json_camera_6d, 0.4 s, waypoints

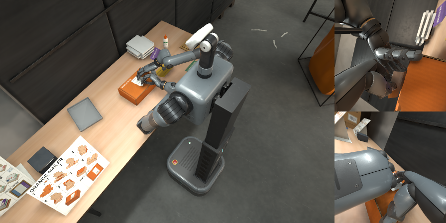R -135 -233 1615, -9 68 73, -100 -4 -8, 96, tips 17 -27 115, 31 121 114, 6 121 116, -19 121 112. L -158 -205 1564, -85 23 46, 37 90 23, 0, tips 24 -45 122, 24 -56 125, 6 -51 123, -13 -48 121. Base. Camera 2237, -4 -51 -86
{"right": {"position": [-0.135, -0.233, 1.615], "rotation": [0.023, 0.735, -0.677, -0.996, -0.041, -0.079], "gripper": 0.096, "thumb": [0.017, -0.027, 0.115], "index": [0.031, 0.121, 0.114], "middle": [0.006, 0.121, 0.116], "ring": [-0.019, 0.121, 0.112]}, "left": {"position": [-0.158, -0.205, 1.564], "rotation": [0.363, -0.370, 0.855, 0.370, 0.899, 0.232], "gripper": 0.000, "thumb": [0.024, -0.045, 0.122], "index": [0.024, -0.056, 0.125], "middle": [0.006, -0.051, 0.123], "ring": [-0.013, -0.048, 0.121]}, "base": [0.000, 0.000, 0.000]}

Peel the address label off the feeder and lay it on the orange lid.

{"right": {"position": [-0.133, -0.228, 1.624], "rotation": [0.020, 0.734, -0.679, -0.997, -0.039, -0.072], "gripper": 0.096, "thumb": [0.017, -0.015, 0.120], "index": [0.031, 0.115, 0.116], "middle": [0.006, 0.116, 0.117], "ring": [-0.019, 0.116, 0.116]}, "left": {"position": [-0.158, -0.205, 1.564], "rotation": [0.363, -0.370, 0.855, 0.371, 0.899, 0.231], "gripper": 0.000, "thumb": [0.027, -0.066, 0.111], "index": [0.022, -0.034, 0.114], "middle": [0.006, -0.047, 0.120], "ring": [-0.013, -0.049, 0.121]}, "base": [0.000, 0.000, 0.000]}
